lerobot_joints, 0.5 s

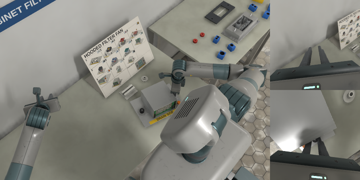R joints -3 59 -21 119 -129 87 1, 379 -431 24, -1 0 -100, 56 -83 0, 24. L joints 52 39 -51 117 -138 73 34, 696 126 305, 65 -35 -67, -48 -88 0, 30. Torso joints 923. Camera 16 247 1273, 37 -37 -85, -72 -70 -1
{"right_j1.pos": -3.0, "right_j2.pos": 59.0, "right_j3.pos": -20.9, "right_j4.pos": 118.7, "right_j5.pos": -128.5, "right_j6.pos": 86.5, "right_j7.pos": 0.9, "right_grip.pos": 19, "left_j1.pos": 51.8, "left_j2.pos": 38.6, "left_j3.pos": -50.7, "left_j4.pos": 117.2, "left_j5.pos": -138.4, "left_j6.pos": 73.2, "left_j7.pos": 33.6, "left_grip.pos": 23, "t1.pos": 922.5}

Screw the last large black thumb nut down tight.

{"right_j1.pos": 4.6, "right_j2.pos": 65.4, "right_j3.pos": -34.0, "right_j4.pos": 118.7, "right_j5.pos": -126.1, "right_j6.pos": 79.5, "right_j7.pos": -55.0, "right_grip.pos": 30, "left_j1.pos": 51.8, "left_j2.pos": 38.6, "left_j3.pos": -50.6, "left_j4.pos": 117.3, "left_j5.pos": -138.4, "left_j6.pos": 73.2, "left_j7.pos": 33.7, "left_grip.pos": 23, "t1.pos": 922.2}
